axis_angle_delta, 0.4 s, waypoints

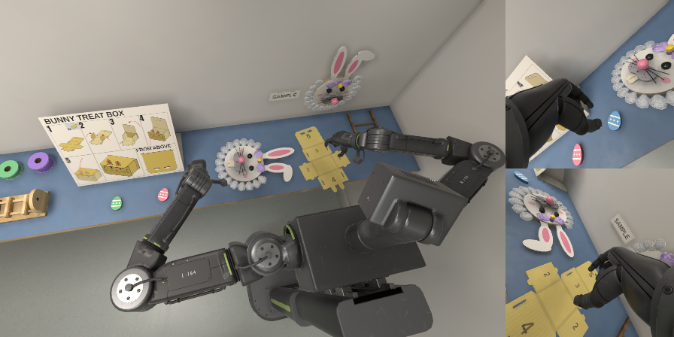R 411 -165 151, 0 0 -100, 82 58 0, 33, tips 13 8 105, 13 71 105, 5 36 62, -9 34 56, -18 33 50. L 389 345 151, 0 0 -100, -100 0 0, 13, tips 13 -21 104, 13 -57 105, 6 -37 62, -9 -33 55, -18 -33 50. Base. Camera 20 296 1019, 39 -14 -91, -20 -98 7

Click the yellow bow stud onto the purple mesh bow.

done
